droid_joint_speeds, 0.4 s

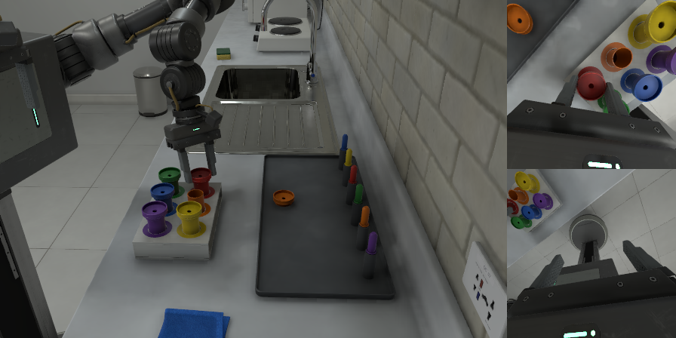R joints 146 22 -84 126 -74 57 -154, 294 -114 342, 0 0 -100, 0 -100 0, 110. L joints 119 37 -115 134 -64 1 150, 439 210 95, 18 -12 -98, -57 -82 -1, 49. Torso joints 716. Base. Camera 909 -556 606, -35 80 -49, 92 40 -2

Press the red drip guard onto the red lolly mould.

[0.01, 0.01, 0.02, 0.02, 0.01, 0.01, 0.03, 0.00, 0.07, 0.01, 0.04, 0.03, -0.03, 0.07, 0.04, 0.46, 0.001, 0.000, 0.000, 0.000]
